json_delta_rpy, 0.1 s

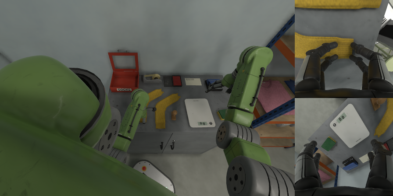R 635 -41 244, 0 0 -100, 0 100 0, 126, tips 18 -74 147, 18 74 147, -18 74 147, -18 -74 147. L 344 288 21, 0 0 -100, -81 -59 0, 30, tips 18 23 146, 18 -23 146, -18 -23 146, -18 23 146. Base. Head 38 57. Camera 90 44 810, 43 33 -84, 61 -79 0

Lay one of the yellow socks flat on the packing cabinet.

{"left": {"position": {"x": 0.0, "y": 0.0, "z": -2.5}, "grip": 0.24}}
